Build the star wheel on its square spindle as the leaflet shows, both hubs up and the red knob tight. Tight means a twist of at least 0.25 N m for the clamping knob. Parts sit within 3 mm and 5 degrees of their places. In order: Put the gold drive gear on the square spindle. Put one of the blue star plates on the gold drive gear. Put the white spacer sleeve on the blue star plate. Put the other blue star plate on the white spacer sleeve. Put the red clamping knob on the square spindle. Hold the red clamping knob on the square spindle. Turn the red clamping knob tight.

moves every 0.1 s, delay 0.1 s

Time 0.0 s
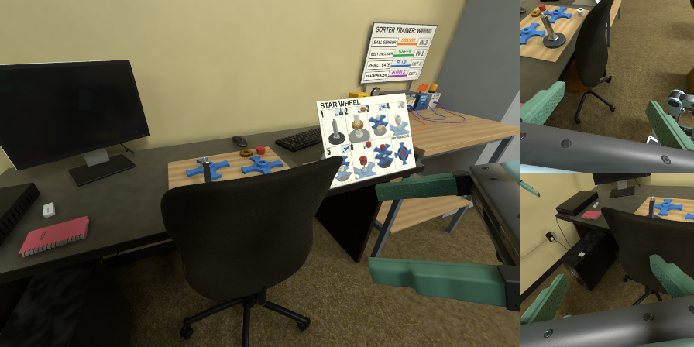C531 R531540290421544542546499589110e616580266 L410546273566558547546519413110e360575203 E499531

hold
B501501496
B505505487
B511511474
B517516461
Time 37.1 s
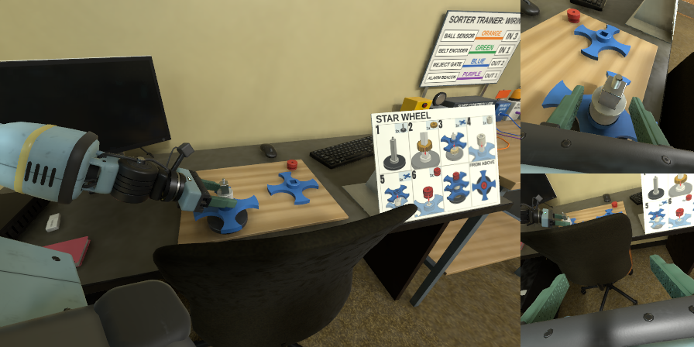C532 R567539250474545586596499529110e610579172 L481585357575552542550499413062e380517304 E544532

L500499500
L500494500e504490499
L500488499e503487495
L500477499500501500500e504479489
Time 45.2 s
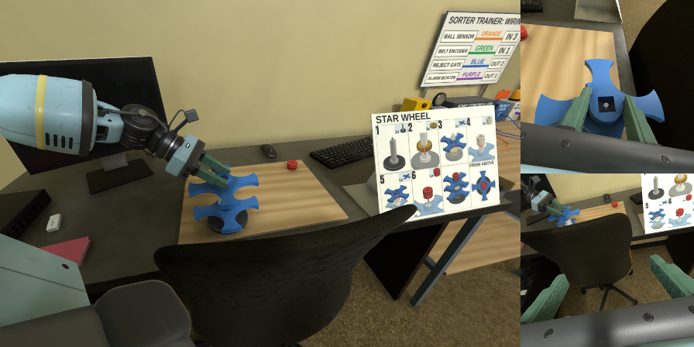C532 R567540250474545586596499530110e610580172 L481571355580560502501501400043e384511305 E544532

L500499500501500500500
L500500501
L500504501
L500509501e502501503
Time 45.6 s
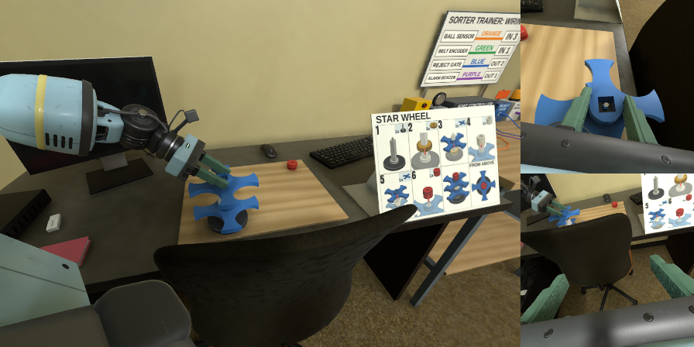C532 R567540250474544586596499530110e610580172 L481572356580560502501502400043e384511305 E544532

L500510501
L500509500
hold
hold
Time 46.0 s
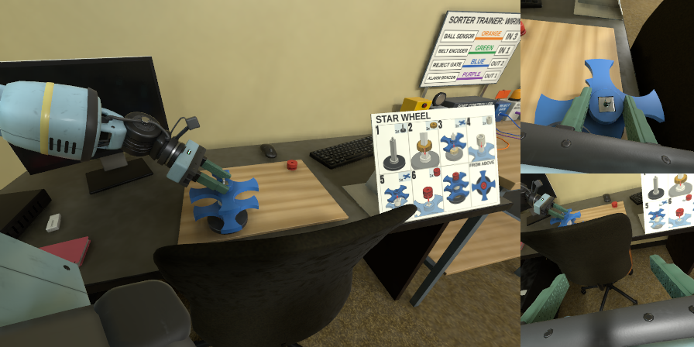C532 R567539250474545586596499530110e610580172 L481575356580560502501502400043e384512306 E544532

L500501501500500500519
hold
L501501500
hold
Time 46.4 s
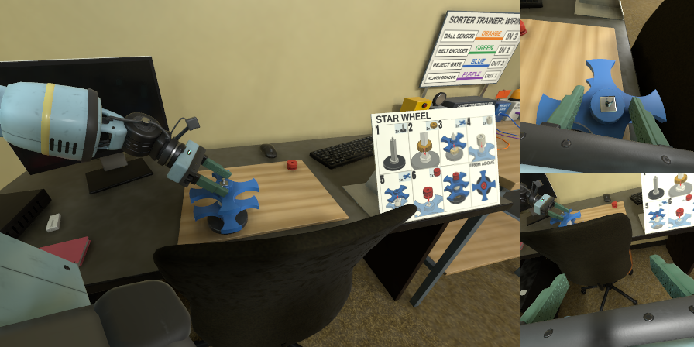C532 R567539250474545586596499530110e610580172 L481575356580560502502502400062e384512306 E544532

L500499499
L499495500
L499488501500499500500
L502476506500498500500
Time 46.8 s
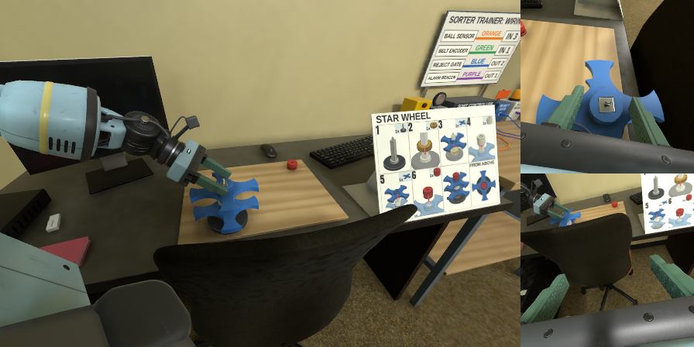C532 R567539250474545586596499530110e610580172 L481573356580560503502502400062e384511305 E544532

L506470512500496500500
L516481525500493501500
L526495537500491500500
L531506542500490500500
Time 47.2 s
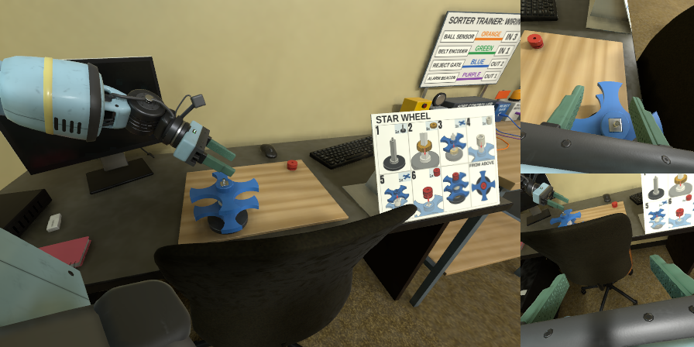C532 R567539250474545586596499529110e610580173 L488565366579561510511502401062e391507310 E544532

L532509543500489500500
L532510543500489500500e540499529
L531510543500489500500e542499526
L531510543500489500500e542502524
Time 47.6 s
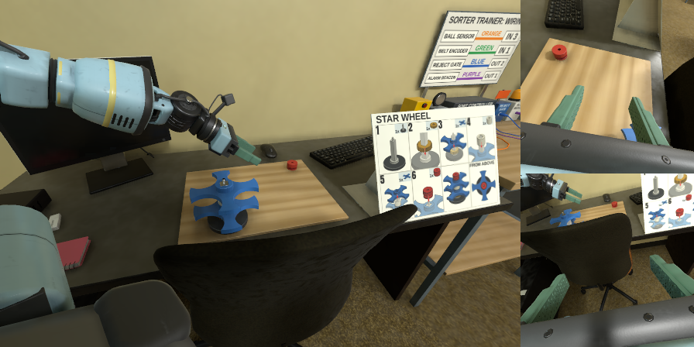C532 R567539250474545586596499529110e610580172 L502569384576561521526501404062e408507322 E544532

L531509543500489499500e543505522
L531509543501489499500
L531510543501490500500
L531509543500490500500
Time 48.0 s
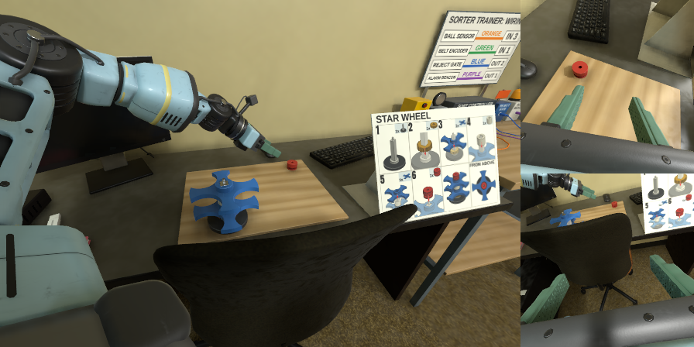C532 R567539250474545586596499529110e610580172 L515573402572561532541500409062e427510332 E544532

L531510543500489500500
L531511542501489500500
L529514539501489500500
L521521529501489500500
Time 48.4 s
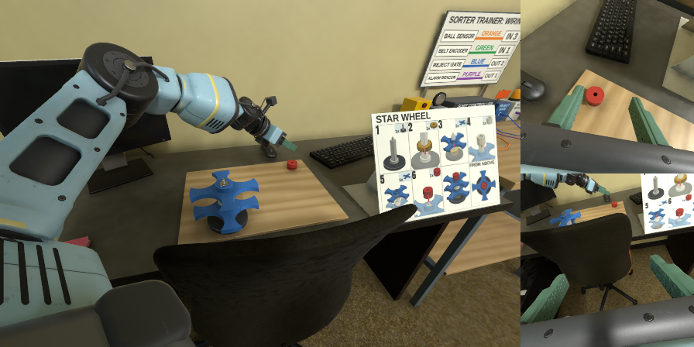C532 R567539250474545586596499529110e610580172 L528579420566562542554499416062e450519337 E544532

L512526517501491500500
L504522508501494500500
L500514504500496500500
L499507501500498500500
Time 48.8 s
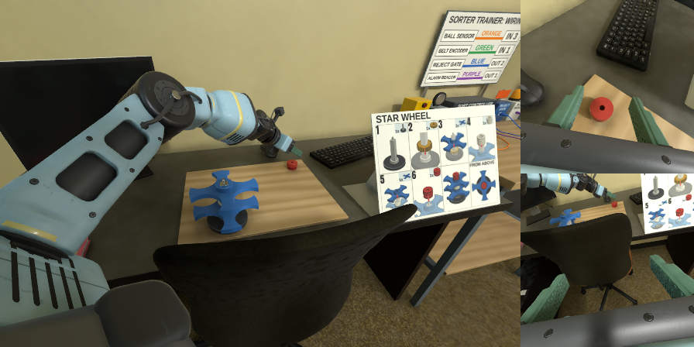C532 R567539250474545586596499529110e610580172 L532588425562562549562499422062e458526338 E544532

hold
hold
hold
L502504501
L503508502
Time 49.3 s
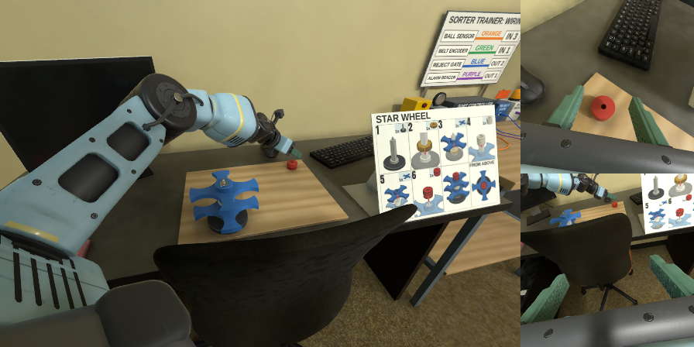C532 R567539250474544586596499530110e610580172 L531589425561562549563500422062e458526338 E544532

L505515503501500500500
L505519504
L504521502
L502518501
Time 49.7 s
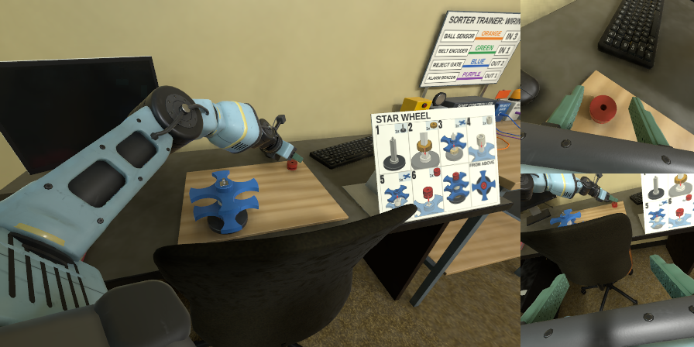C532 R567539250474545586596499530110e610580172 L533596426561561550563500422062e461533339 E544532

L501514501
L500511501500500500460
L500507500500500500460
L500503500500500500460
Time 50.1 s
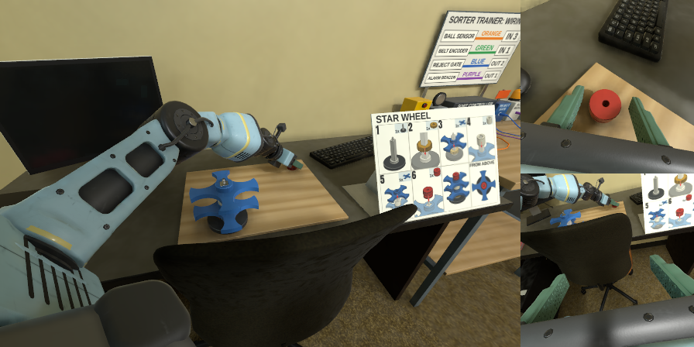C532 R567539250474545586596499530110e610580172 L534602426561561550563500422055e461537339 E544532

L500501500500500500460
L500500500500500500490
L500500500500500500490
L500500500500500500490
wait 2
L500494500
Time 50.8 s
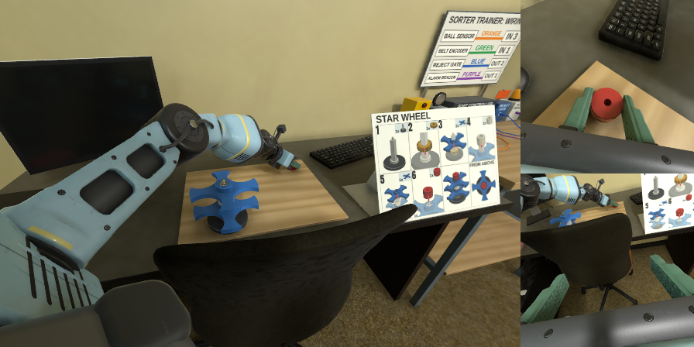C532 R567539250474545586596499530110e610580172 L534602426561561550563500422039e461537339 E544532

L499485498
L493475491500501500500
L485469482500502500500
L476470471500504500500
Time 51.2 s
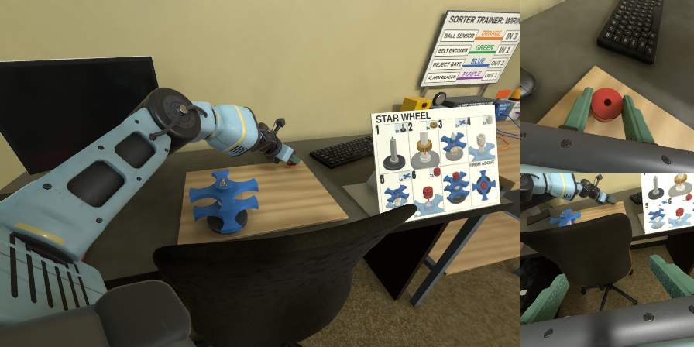C532 R567539250474544586596499530110e610580172 L531592422562561549562501421039e455526338 E544532

L470475462499504500500
L468479458499504500500
L469479457499505500500
L469479458499505500500
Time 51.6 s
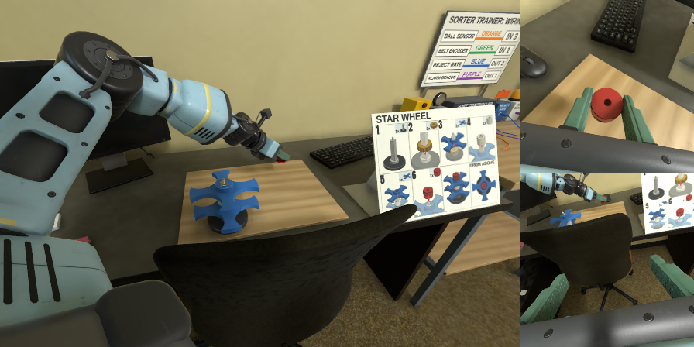C532 R567539250474544586596499530110e610580172 L518582405565561545557500418039e435509332 E544532

L468479458499504500500
L468479458500504501500
L469478458500505501500
L469478459499505500500
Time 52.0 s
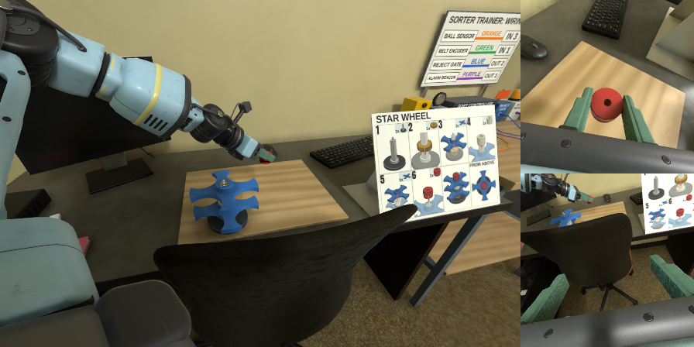C532 R567539250474544586596499530110e610580172 L504572387568561541552501414039e417498321 E544532

L468479459499504500500
L467481458499504501500
L468483457500505501500
L469490459500504500500
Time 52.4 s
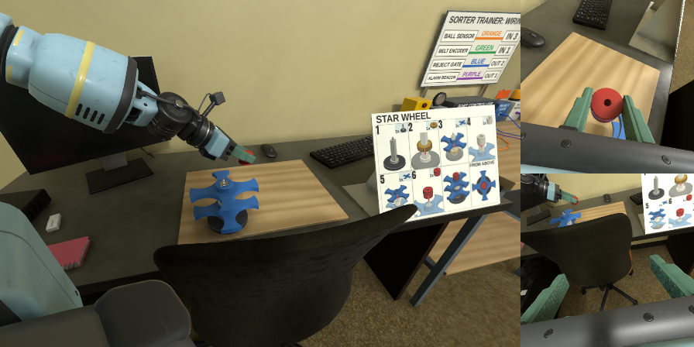C532 R567539250474544586596499530110e610580172 L491563369570561537546501411039e400492305 E544532

L472498464499503500500
L479502474499503501500
L487503484500502501500
L494503493
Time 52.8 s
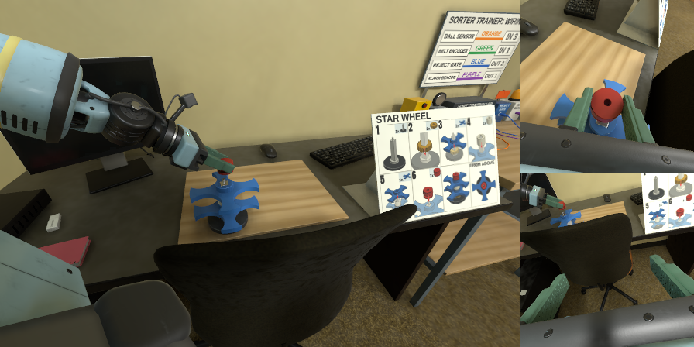C532 R567539250474544586596499530110e610580172 L481563357572561534542501409039e390493294 E544532

hold
hold
hold
L500502500
L500505499499501500500
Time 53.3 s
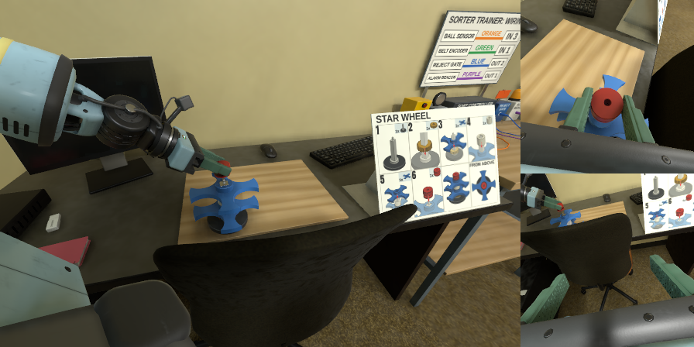C532 R567539250474545586596499530110e610580172 L481563356571561534542501409039e390493294 E544532

L500507499
L500507500
L500507500
L500507500
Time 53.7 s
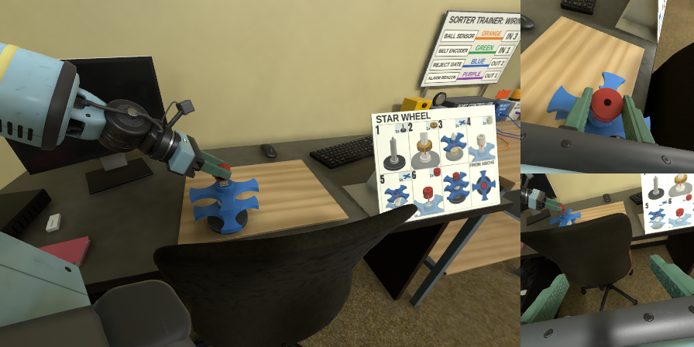C532 R567539250474545586596499530110e610580172 L481566356572561533541500409039e389495295 E544532

L500507500
L500507500
L500505499
hold
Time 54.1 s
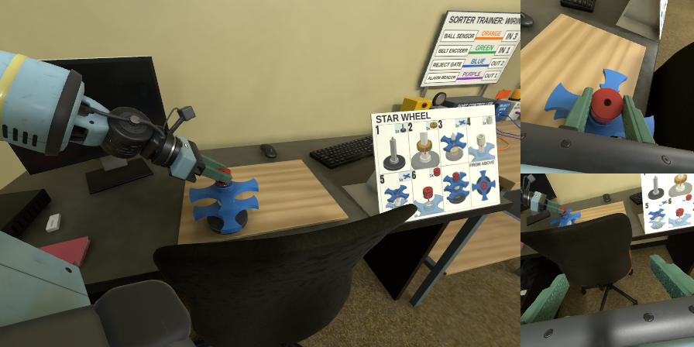C532 R567539250474545586596499530110e610580172 L481569356572561533542500409039e389496297 E544532

hold
hold
L499501499500500500517
hold
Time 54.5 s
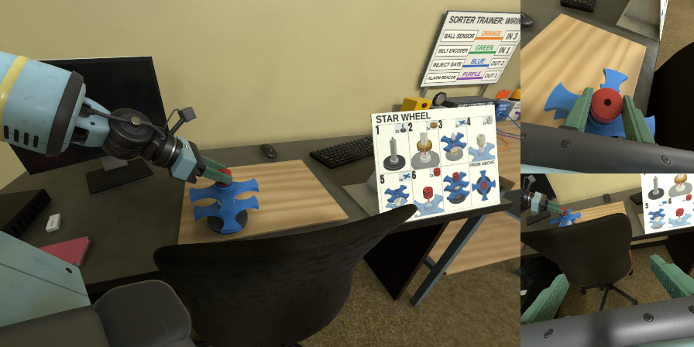C532 R567539250474545586596499530110e610580172 L481569356572561533542500409047e389496297 E544532

hold
hold
L500500501499499501500
L500500501498498503500
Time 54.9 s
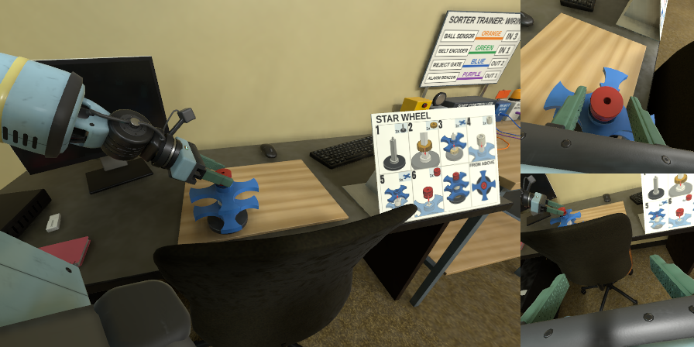C532 R567539250474545586596499530110e610580172 L481569356571562533542500409056e390495297 E544532

L499500501495497506500
L499501500493495508500
L499502500491493511500e543465496
L499502501490492512500
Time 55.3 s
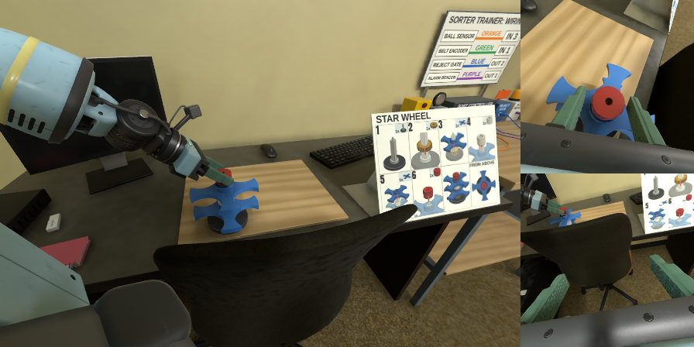C532 R567539250474545586596499529110e610580172 L481570356561573531549497413056e402484296 E544532

L501502500490493511500e536479498
L501502499491493510500e517493502
L499501500492493510500e509498505
L498501501492493511500e510499507
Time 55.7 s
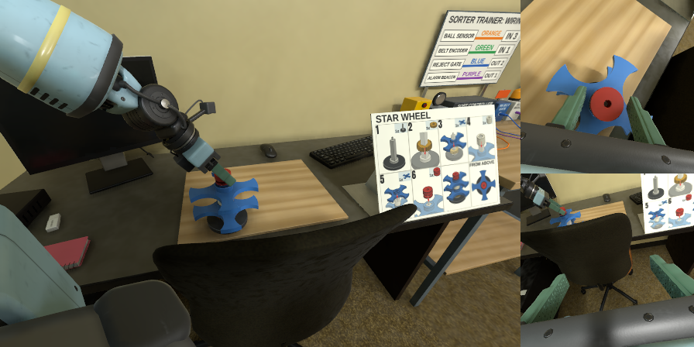C532 R567539250474545586596499529110e610580172 L481571356545586526558494419056e413479296 E544532

L499502500491492512500e513500509
L499502500490492512500e515500510
L498501500490491513500e516501511
L498501499490491513500e517502513
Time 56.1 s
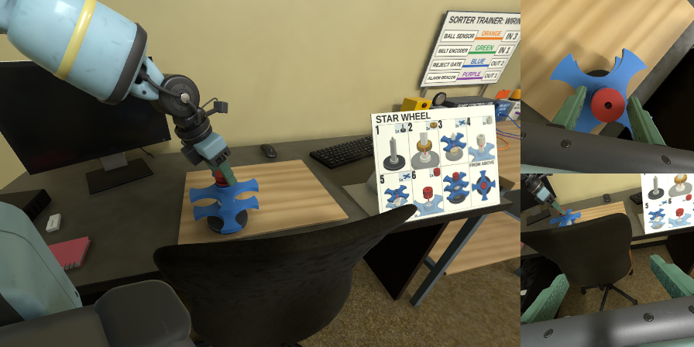C532 R567539250474545586596499529110e610580172 L480572356525595517569495427056e419479300 E544532

L499501499489492512500e517504514
L499501499490492512500e517505515
L499501499491493512500e516506515
L499500499493495509500
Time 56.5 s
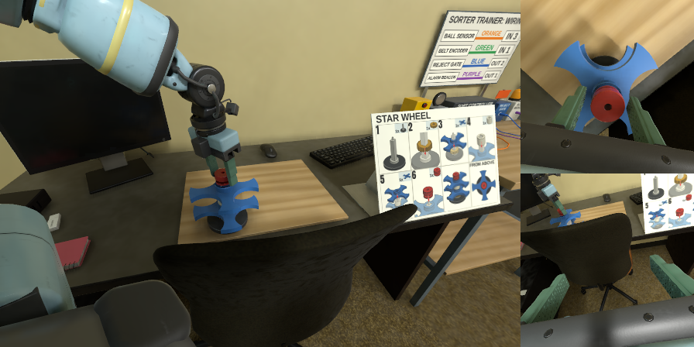C532 R567539250474545586596499529110e610580172 L479572356505600505577499437056e426480306 E544532

L499501499495496505500e506505509
L500500500497498503500
hold
L500500500500500500500
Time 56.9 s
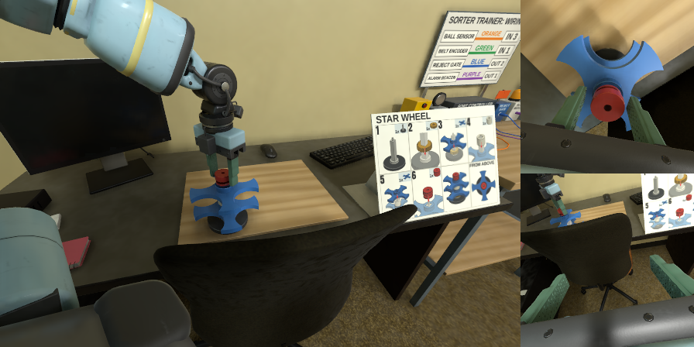C532 R567540250474545586596499530110e610580172 L479572356500600500579500439056e428482309 E544532

hold
hold
L500500499e496502501
L500500497500500500460e493503501
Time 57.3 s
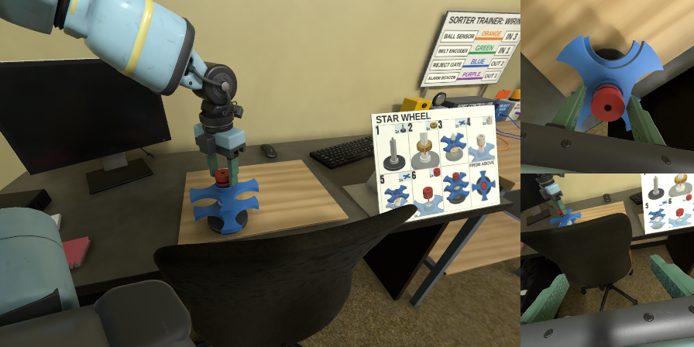C532 R567540250474545586596499530110e610580172 L479572355500600500580500439056e427482309 E544532

L499500497500500500460
L499500499500500500460
L500500500500500500490
L500500500500500500490
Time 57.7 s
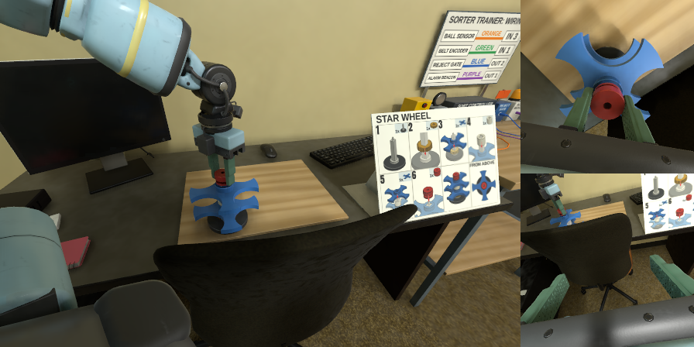C532 R567539250474545586596499530110e610580172 L479572355500600500580500439039e426483309 E544532

L500500500500500500490
L500501500e495504503
Le495504504
hold
hold
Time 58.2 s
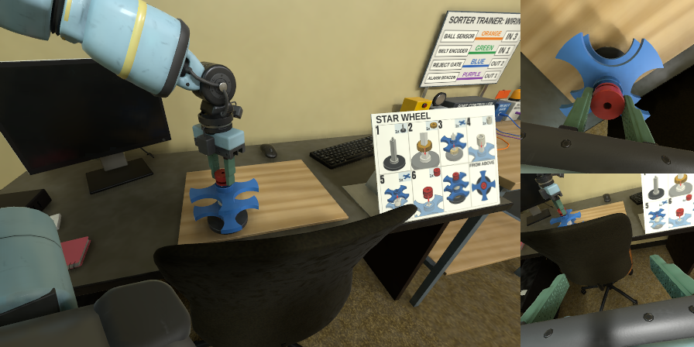C532 R567540250474545586596499530110e610580172 L479572355500600500580500439039e425484310 E544532

hold
L501502499500522500500e479521514
L501502499500543500500e468534522
L501502500500551500500
L502502499500552501500
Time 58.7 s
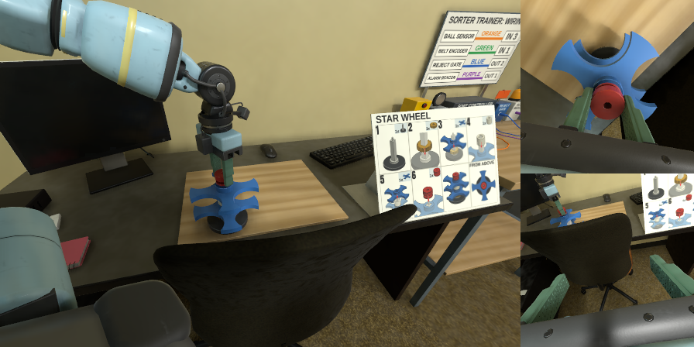C532 R567539250474545586596499530110e610580172 L479572355500600500550500413039e416493316 E544532

L502502499500553501500
L502502499500553501500
L501502499500553500500
L502502498500553500500
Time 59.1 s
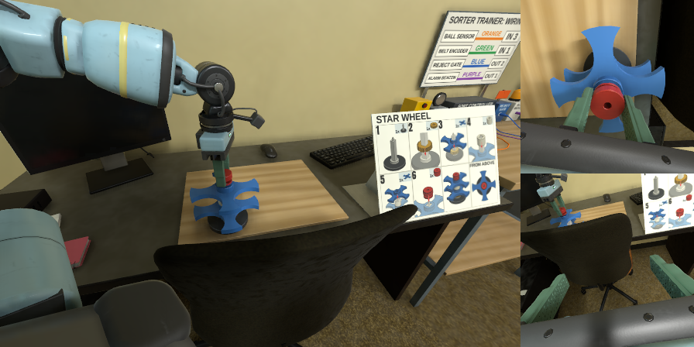C532 R567539250474545586596499530110e610580172 L479572355500600500475500403039e411501320 E544532

L502502498500553501500
L502502498501553500500
L502502498500553500500
L502502498500553500500
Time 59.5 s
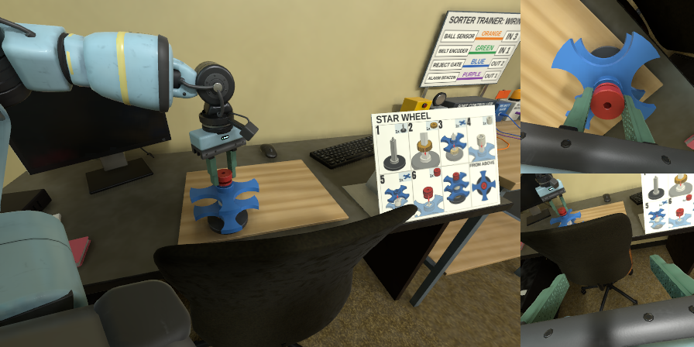C532 R567539250474545586596499530110e610580172 L479572355500600500414500449039e409506323 E544532

L502502498500552500500
L502502498500552500500
L501502498500553500500
L501502498500553500500
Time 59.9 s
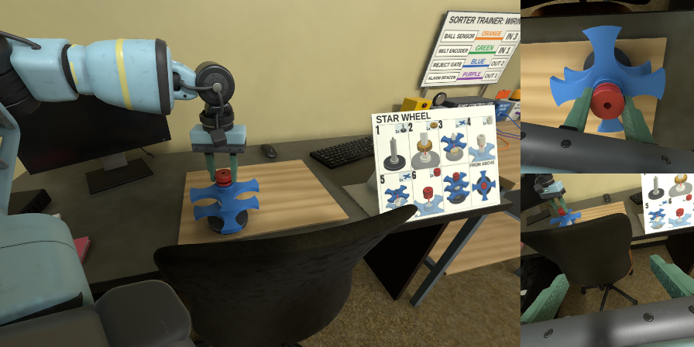C532 R567539250474545586596499530110e610580172 L479572355500600499403500523039e408511325 E544532

L501502498501553500500
L501502497501549500500
L501502497500531501500
L501502498500512501500
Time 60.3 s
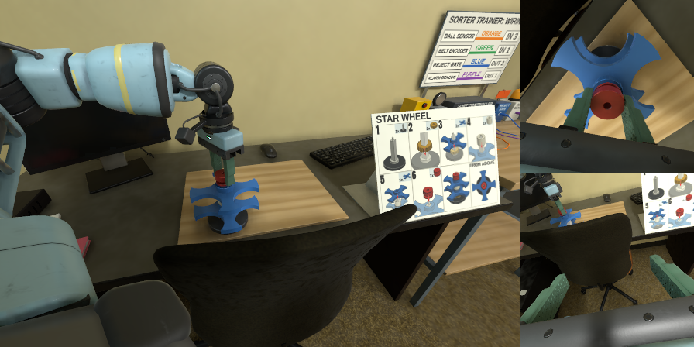C532 R567539250474545586596499530110e610580172 L479572355500600500442500582039e407513326 E544532

hold
L500502498500501500500
hold
hold
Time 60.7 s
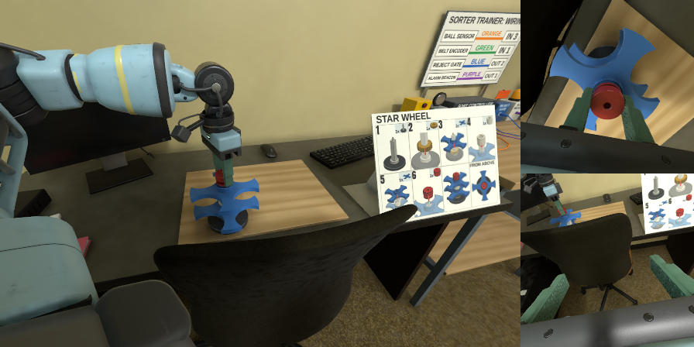C532 R567539250474545586596499530110e610580172 L479572355500600500446501584039e407514326 E544532

L501502498500500501514
L501502498500500501509
hold
hold
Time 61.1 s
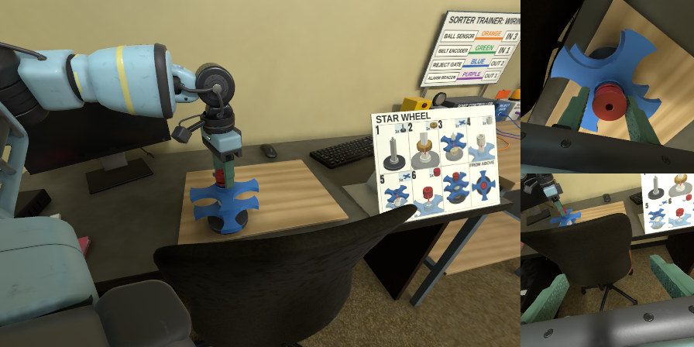C532 R567539250474545586596499530110e610580172 L479572355500600499446500584048e407513326 E544532

L499500500500499500500
L499500500500492500500
L499500501500483500500
L499500501500467499500
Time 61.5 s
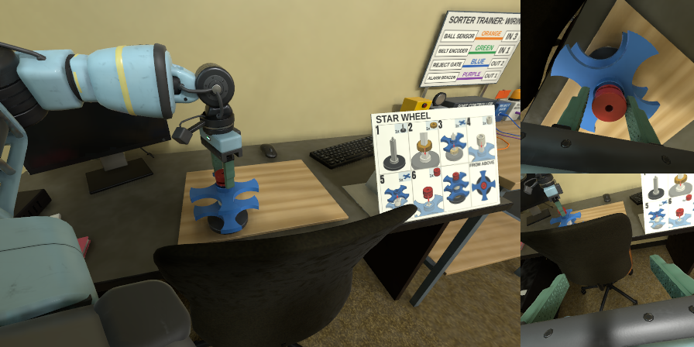C532 R567539250474545586596499530110e610580172 L479572355500600499436500577048e407513326 E544532

L500499501500453499500
L500499500500447500500
L500500500500446500500
L500500500500446499500
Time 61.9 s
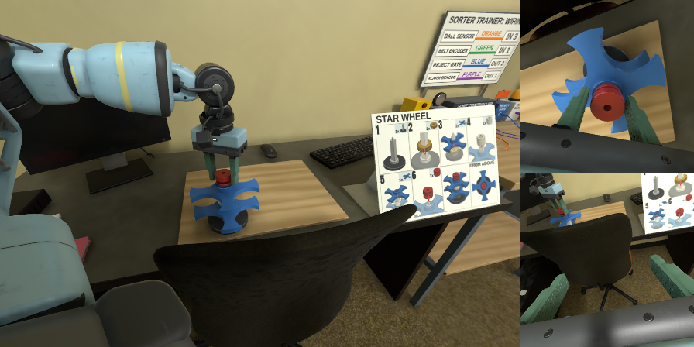C532 R567539250474544586596499530110e610580172 L478572355500600500401500513048e408509324 E544532

L500500500500446499500
L500500500500446499500
L500500500500446500500
L499500500500445500500
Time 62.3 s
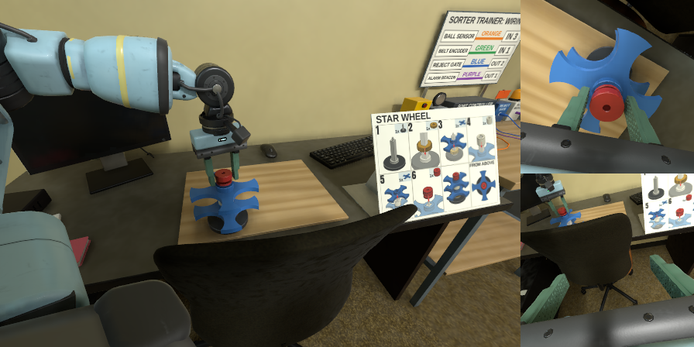C532 R567539250474545586596499530110e610580172 L479572355500600500422500437048e410505322 E544532

L499500500500445499500
L500500500500446499500
L500499500500446499500
L500499500500446499500
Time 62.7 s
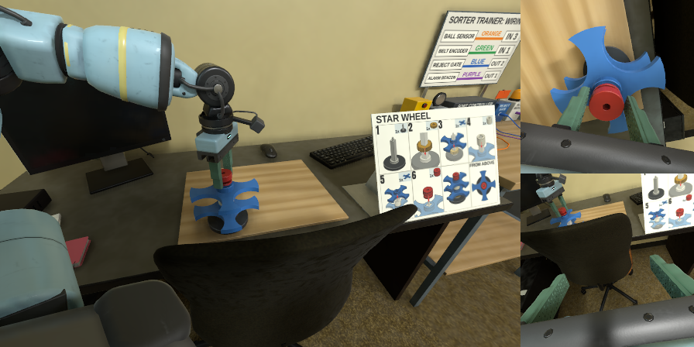C532 R567539250474545586596499530110e610580172 L479572355500600500493500400048e412498319 E544532

L500500500500446499500
L499500501500445500500
L499500501500446500500
L500500500500447499500
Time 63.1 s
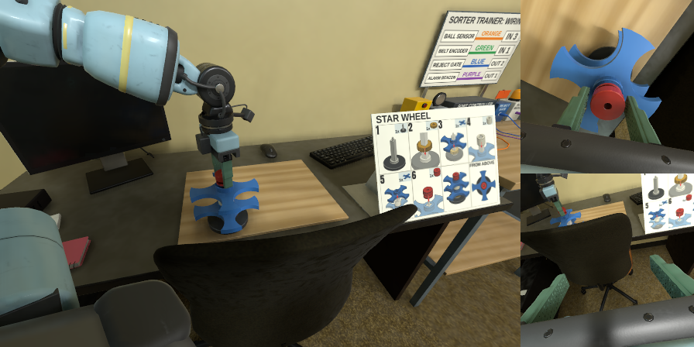C532 R567539250474545586596499530110e610580172 L478572355499600500560500420048e416493316 E544532

L500500500500448499500e511487492
L499499500500448499500e507492495
L500500500500448499500e503497498
L500500500500448500500e501500500
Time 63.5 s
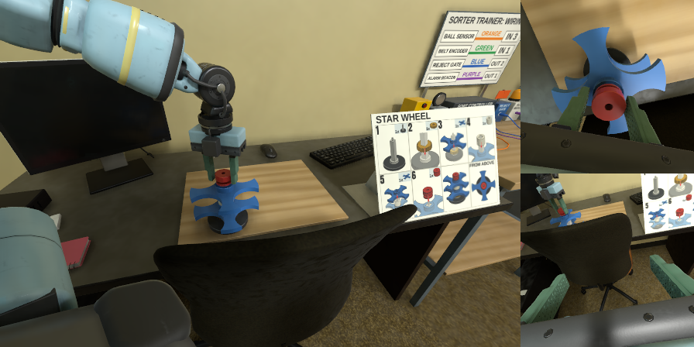C532 R567540250474545586596499530110e610580172 L479572355500600500600500495048e421487313 E544532

L500500500499449500500e502499500
L500500500500449499500e500500500
L500500500500448499500e499501500
L500500500500448499500e499501500
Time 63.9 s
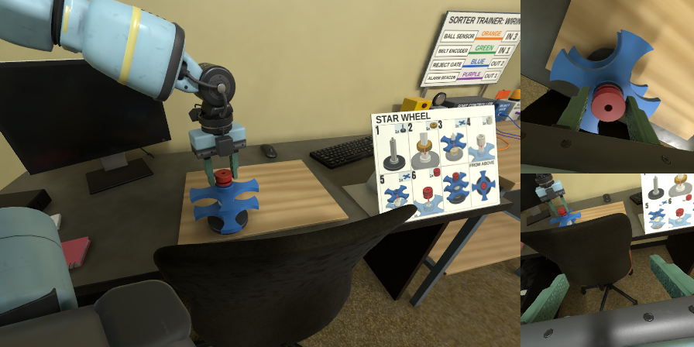C532 R567539250474544586596499530110e610580172 L479572355500600500575500566048e421487313 E544532

L500500500500448500500e501499500
L500500500500448500500e504497498
L500500500499447499500
L500499500500458499500
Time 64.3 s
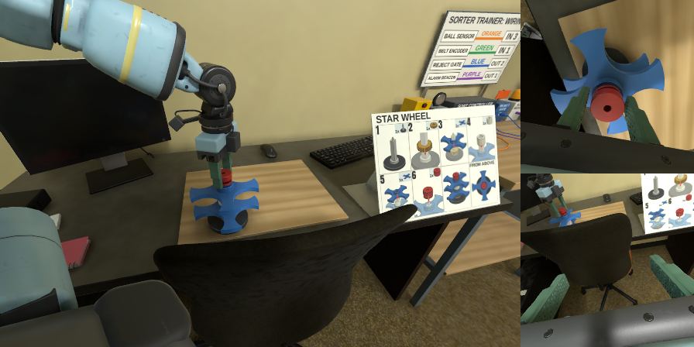C532 R567539250474545586596499529110e610580172 L479572355500600500506500600048e423485311 E544532

L500499500500479500500
hold
hold
hold
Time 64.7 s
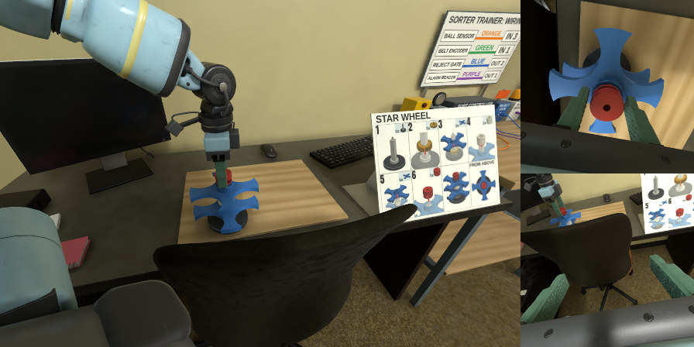C532 R567539250474545586596499530110e610579172 L479572355500600500488500599048e425483310 E544532

hold
L500500500500500500460
L500500500500500500460
L500500500500500500460
L500500500500500500490
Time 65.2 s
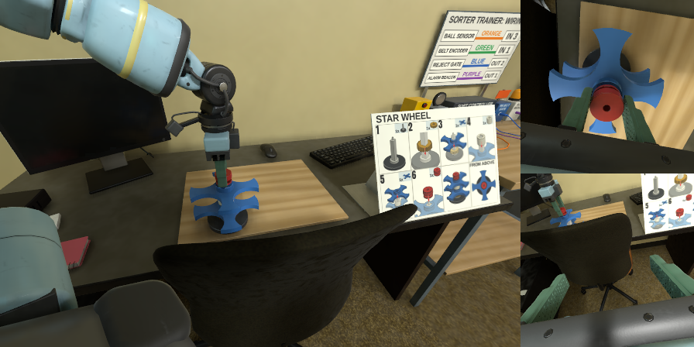C532 R567539250474545586596499530110e610580172 L479572355500600500488500599039e425483310 E544532

L500500500500504500490e494504503
L500501500500524500490e476522515
L501501500500544500500e469532521
L501501499500554500500
